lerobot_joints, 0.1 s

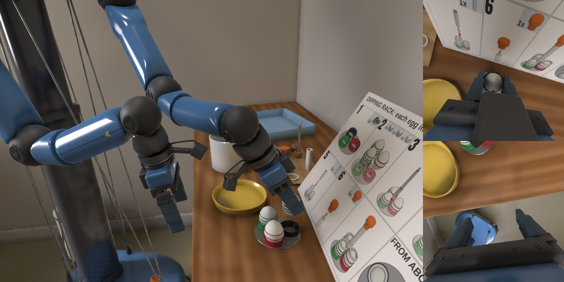R joints -22 18 94 5 -102 160, 533 -13 97, 13 14 -98, 69 -73 -1, 94. L joints -13 36 58 -26 -78 60, 709 169 86, 36 35 -86, 70 -71 0, 41. Torso joints 751. Base. Camera 934 -320 463, -63 67 -39, 75 66 -7
{"right_j1.pos": -22.0, "right_j2.pos": 18.2, "right_j3.pos": 93.6, "right_j4.pos": 4.7, "right_j5.pos": -101.7, "right_j6.pos": 159.9, "right_grip.pos": 100, "left_j1.pos": -12.8, "left_j2.pos": 36.1, "left_j3.pos": 57.8, "left_j4.pos": -25.7, "left_j5.pos": -77.7, "left_j6.pos": 59.6, "left_grip.pos": 43, "t1.pos": 751.1, "forward.pos": 0.0, "left.pos": 0.0, "turn_left.pos": 0.0}

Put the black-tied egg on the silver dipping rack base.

{"right_j1.pos": -22.0, "right_j2.pos": 18.2, "right_j3.pos": 93.6, "right_j4.pos": 4.7, "right_j5.pos": -101.7, "right_j6.pos": 159.9, "right_grip.pos": 100, "left_j1.pos": -12.8, "left_j2.pos": 36.1, "left_j3.pos": 56.1, "left_j4.pos": -25.9, "left_j5.pos": -76.1, "left_j6.pos": 60.4, "left_grip.pos": 41, "t1.pos": 751.1, "forward.pos": 0.1, "left.pos": -0.1, "turn_left.pos": 0.0}
